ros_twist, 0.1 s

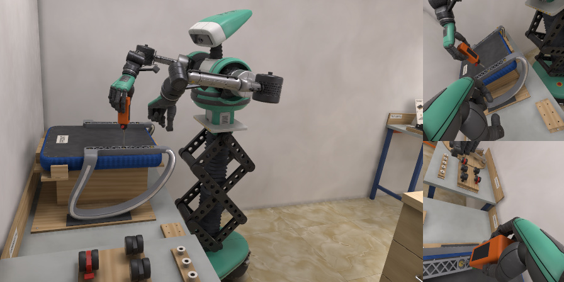R 463 150 439, 5 0 -100, 54 84 2, 37, tips 12 16 124, 21 66 125, 5 70 126, -13 58 121, -27 63 110. L 366 446 436, 1 0 -100, -16 99 -1, 13, tips 17 -27 106, 17 -66 107, 6 -43 74, -10 -41 65, -21 -39 59. Base. Camera 622 1467 739, -37 -88 -30, -93 36 10

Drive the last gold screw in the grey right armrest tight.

right_twist: {linear: {x: -0.006, y: -0.001, z: 0.003}, angular: {x: -0.01, y: 0.04, z: 0.73}}
right_gripper: {position: 0.021}
right_thumb: {thumb_x: 0.002, thumb_y: -0.009, thumb_z: 0.002}
right_index: {index_x: -0.005, index_y: -0.009, index_z: -0.005}
right_middle: {middle_x: 0.000, middle_y: 0.000, middle_z: 0.000}
right_ring: {ring_x: 0.000, ring_y: 0.022, ring_z: 0.005}
right_little: {little_x: 0.000, little_y: 0.000, little_z: 0.000}
left_twist: {linear: {x: 0.000, y: 0.000, z: 0.000}, angular: {x: 0.00, y: 0.00, z: 0.00}}
left_gripper: {position: 0.013}
left_thumb: {thumb_x: 0.000, thumb_y: 0.000, thumb_z: 0.000}
left_index: {index_x: 0.000, index_y: 0.000, index_z: 0.000}
left_middle: {middle_x: 0.000, middle_y: 0.000, middle_z: 0.000}
left_ring: {ring_x: 0.000, ring_y: 0.000, ring_z: 0.000}
left_little: {little_x: 0.000, little_y: 0.000, little_z: 0.000}
cmd_vel: {linear: {x: 0.000, y: 0.000}, angular: {z: 0.00}}
